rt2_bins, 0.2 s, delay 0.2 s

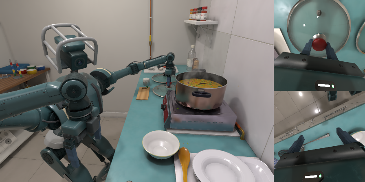R 324 -348 1046, 0 0 -100, 0 100 0, 110. L 446 560 927, -1 1 -100, 4 100 1, 44. Base. Camera 603 -660 1411, -30 86 -41, 95 32 -3

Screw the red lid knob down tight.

0 128 128 128 128 128 128 0 127 128 128 128 127 44 176 128 128 128
